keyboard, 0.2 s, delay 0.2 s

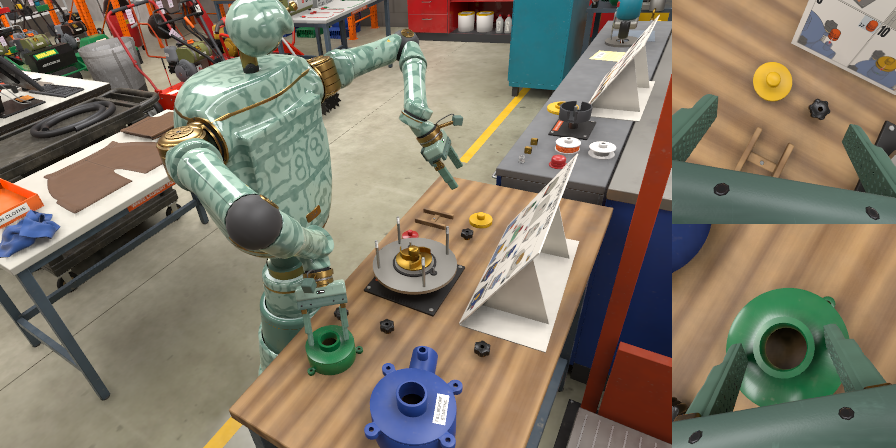R -124 809 728, 5 83 -56, -100 0 -10, 68. L 252 696 1189, 49 86 -16, -31 0 -95, 110. Base. Camera 1717, -8 57 82, 99 13 0

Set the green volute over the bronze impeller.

R> x40
